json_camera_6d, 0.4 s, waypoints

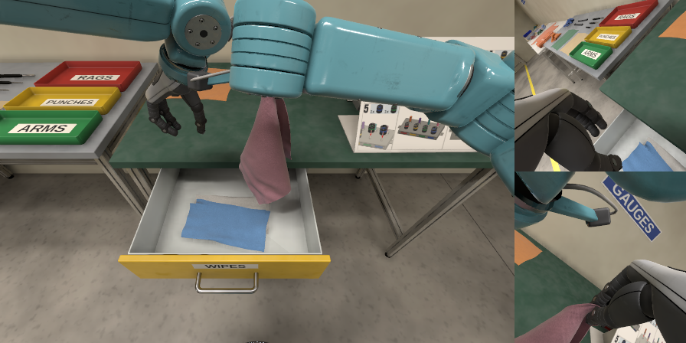R 39 -151 403, 10 27 96, 22 -95 24, 0, tips 16 41 126, 22 52 126, 5 46 125. L -141 -89 442, 14 60 79, 97 9 -24, 40, tips 15 -19 125, 21 -75 125, 4 -74 125. Base. Head 0 49. Camera 1311, 0 -66 -75
{"right": {"position": [0.039, -0.151, 0.403], "rotation": [-0.971, -0.183, 0.153, 0.217, -0.946, 0.241], "gripper": 0.000, "thumb": [0.016, 0.041, 0.126], "index": [0.022, 0.052, 0.126], "middle": [0.005, 0.046, 0.125]}, "left": {"position": [-0.141, -0.089, 0.442], "rotation": [0.216, -0.796, 0.566, 0.967, 0.094, -0.237], "gripper": 0.040, "thumb": [0.015, -0.019, 0.125], "index": [0.021, -0.075, 0.125], "middle": [0.004, -0.074, 0.125]}, "base": [0.000, 0.000, 0.000], "head": [0.000, 0.850]}

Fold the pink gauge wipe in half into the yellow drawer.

{"right": {"position": [0.040, -0.151, 0.404], "rotation": [-0.972, -0.181, 0.151, 0.213, -0.947, 0.240], "gripper": 0.000, "thumb": [0.019, 0.075, 0.110], "index": [0.019, 0.029, 0.114], "middle": [0.005, 0.037, 0.119]}, "left": {"position": [-0.140, -0.090, 0.442], "rotation": [0.215, -0.793, 0.570, 0.967, 0.091, -0.237], "gripper": 0.040, "thumb": [0.015, -0.019, 0.125], "index": [0.021, -0.074, 0.125], "middle": [0.004, -0.074, 0.125]}, "base": [0.000, 0.000, 0.000], "head": [0.001, 0.850]}
